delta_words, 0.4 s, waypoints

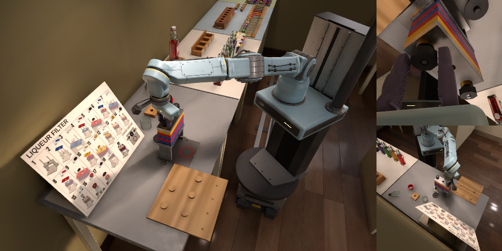R -91 628 691, -1 100 1, -71 -1 71, 35. Base. Camera 1689, 1 69 72, 100 -1 0

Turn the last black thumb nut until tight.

R left 5 down 1 near 13 tipaway 1 ccw 51 tipright 1 B500500500
